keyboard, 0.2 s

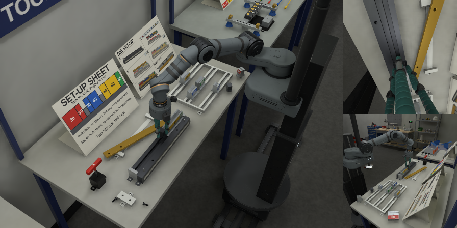R -44 1350 1140, 1 100 0, -100 1 3, 35. Base. Camera 2295, 0 73 68, 100 0 0

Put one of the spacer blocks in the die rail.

> d1 f10 w1 x11
